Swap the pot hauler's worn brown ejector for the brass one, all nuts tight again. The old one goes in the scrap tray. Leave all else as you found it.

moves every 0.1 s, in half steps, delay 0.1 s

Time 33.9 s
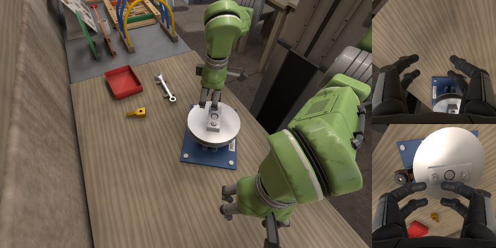C553 R519614358499600501471501404025t518480631i518520631m482520630r482479631e551571425 L533610274500600500401500517062t518539647i518461646m482461646r482539646e585562329

hold
hold
hold
R502510501
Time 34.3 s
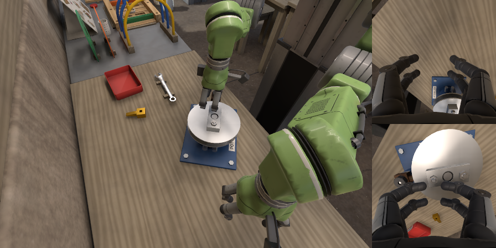C553 R520613358500600501470500405025t518480631i518520631m482520630r482479631e551571426 L533610274500600500401500517062t518539647i518461646m482461646r482539646e585562329

R502520501500502500500
R501526503
R501530503t500504500i500497500m500497500r500503500
R501524503t500506500i500495500m500495500r500505500
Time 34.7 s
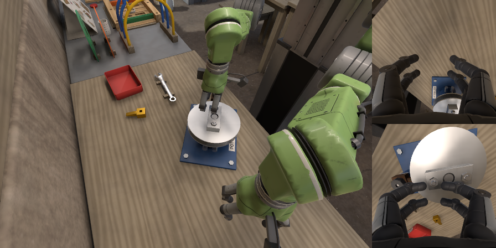C553 R520618358500600501469501405025t518480631i518520631m482520630r482480631e552573426 L533610274500600500401500517062t518539647i518461646m482461646r482539646e585562329

R501514503i500495500r500505500
R501506503t500503500i500495500m500495500r500505500
Rt500497500i500495500m500495500r500505500
Ri500500499m500495500r500505500
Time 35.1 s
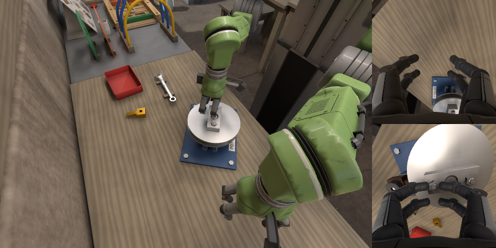C553 R520621359500600501469500405015t518485631i518515631m482514630r482485631e552574427 L533610274500600500401500517062t518539647i518461646m482461646r482539646e585562329

Ri500501500m500495500r500505500
Ri500501500m500495500r500506500
Rm500495500r500506500
Rm500495500r500505499
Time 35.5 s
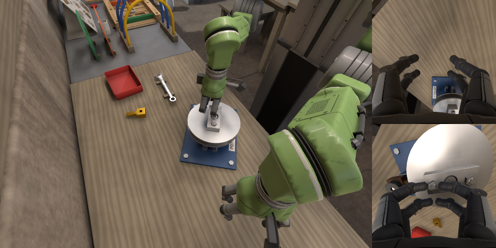C553 R520621358500600501469501405018t518482631i518516631m482508631r482493631e552574427 L533610274500600500401500517062t518539647i518461646m482461646r482539646e585562329

Rt500504499i500497499m500498499r500502498
Rt500506498i500493497m500496496r500505496
Rt500507497i500491495m500493494r500507494
R500500500498494499500
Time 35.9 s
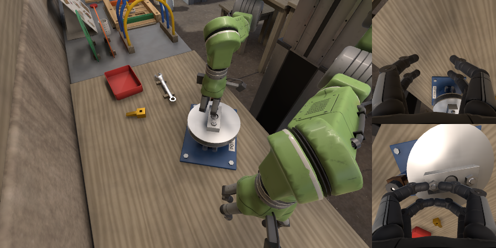C553 R520621358500600501470501405013t518485630i518514630m482506629r482494629e552574427 L533610274500600500401500517062t518539647i518461646m482461646r482539646e585562329

R500498496498454499500t500506498i500490496m500492497r500508496
R501498489500412500500m500493497
R503498486500390500500
R505498485500386500500m500493496
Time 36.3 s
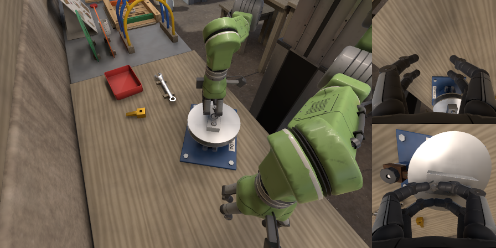C553 R520621356500600500522500402012t518486630i518514630m482506629r482494630e551573425 L533610274500600500401500517062t518539647i518461646m482461646r482539646e585562329

R509500487500386500500
R513500488500388500500
R515498492500388500500e501480498 Le498502499
R516498495500388500500
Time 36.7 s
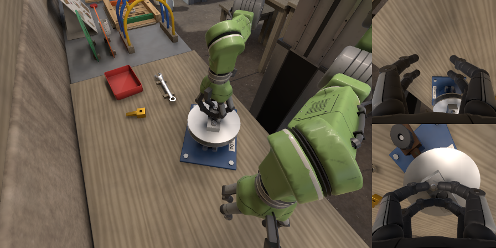C553 R522621353500600501592501460012t518485631i518514631m482506629r482494630e551569423 L533610274500600500401500517062t518539647i518461646m482461646r482539646e585563329

R517500497498386499500
R518500500498386499500
R518498505500388500500
R516500508500388500500
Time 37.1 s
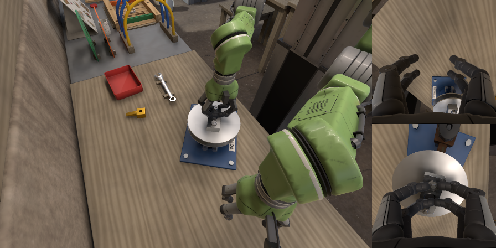C553 R526621353500600500591500541012t518486631i518514631m482506629r482494630e552567425 L533610274500600500401500517062t518539647i518461646m482461646r482539646e585563329

R515500510500386500500
R513500513500386500500
R510500516500386500500
R507500517500386500500
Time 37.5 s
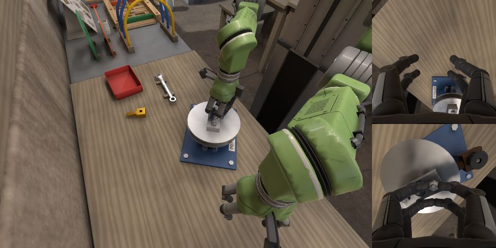C553 R528621356499600500530500595012t518486631i518514631m482506629r482494630e553564428 L533610274500600500401500517062t518539647i518461646m482461646r482539646e585563329

R504500518500386500500
R502498519501386498500t500504498i500493497m500495498r500506497
R497498519501388498500t500501499i500497499m500498499r500502499
R496498513500404500500t500499500i500501500m500501500r500499500
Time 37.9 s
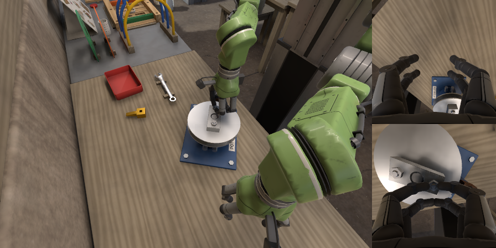C553 R528621359500600500459500591013t518485631i518514631m482506630r482494630e554561431 L533610274500600500401500517062t518539647i518461646m482461646r482539646e585563329

R501494503500482500500t500499500
R506488492500566500500t500498500i500501500m500502500r500498500e497496492 Le500502500
R505486485499604502500t500497500i500502500m500502500r500498500
R504486484499608502500t500495500i500505500m500507500r500493500
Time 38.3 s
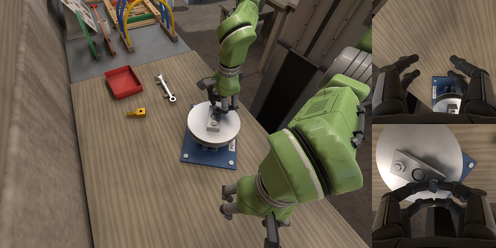C553 R528619358500600500482500598017t518483631i518516631m482508630r482492630e554560430 L533610274500600500401500517062t518539647i518461646m482461646r482539646e585563329

R500492487500608500500t500495500i500506499m500512500r500488500
R497496487500608500500t500498500i500503499
R495498488500608500500m500507501
R492498489500606500500
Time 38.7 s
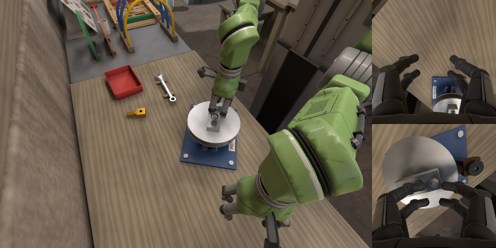C553 R527618354500600500566500575026t518479631i518521630m482520630r482480630e553563427 L533610274500600500401500517062t518539647i518461646m482461646r482539646e585563329

R488500492500606500500
R486500493500606500500
R486498497499608502500
R485498499499608502500
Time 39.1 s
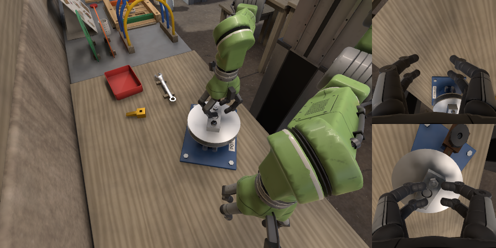C553 R524618353499600500600501506026t518479631i518521630m482520631r482480630e552567424 L533610274500600500401500517062t518539647i518461646m482461646r482539646e585563329

R485500504500606500500
R486500506500606500500
R487498509499606502500
R489498513499608502500
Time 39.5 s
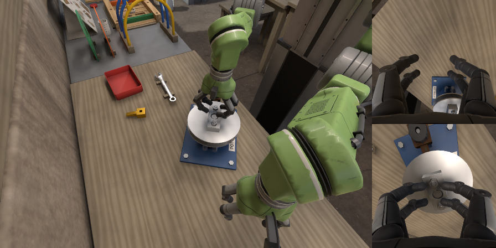C553 R521618354499600500575501434026t518479631i518521630m482520631r482480630e551570423 L533610274500600500401500517062t518539647i518461646m482461646r482539646e585563329

R492500516500608500500
R494500517500606500500
R495504518500606500500
R498510517500608500500t500504500i500497500m500497500r500503500
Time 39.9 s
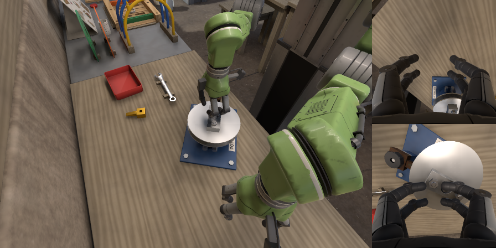C553 R520619357500600501505501400025t518479631i518520630m482520631r482480630e551573425 L533610274500600500401500517062t518539647i518461646m482461646r482539646e585563329

R503514517499612502500t500506500i500495500m500495500r500505500
R504512518499608502500m500495500
R504508513500570500500t500503500i500495500m500495500r500505500
Rt500498500i500495500m500495500r500505500
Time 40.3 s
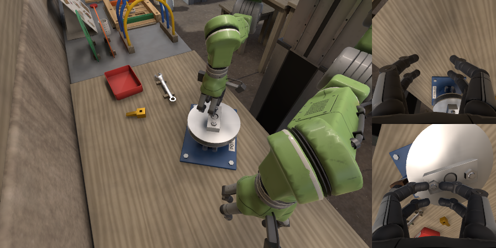C553 R520621360500600500446500416015t518485631i518515631m482514631r482486630e552576427 L533610274500600500401500517062t518539647i518461646m482461646r482539646e585563329

Ri500500501m500495500r500505500
Ri500501500m500495500r500505500
Rm500495500r500505500
Rm500495500r500505500
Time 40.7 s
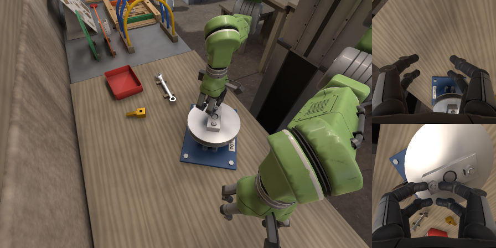C553 R520621359500600501446500416018t518482631i518516631m482509631r482491631e552576427 L533610274500600500401500517062t518539647i518461646m482461646r482539646e585563329

Rm500495500r500505500
Rt500504499i500496498m500498498r500502498
Rt500507498i500492497m500495496r500505496
Rt500508497i500489495m500492494r500508494
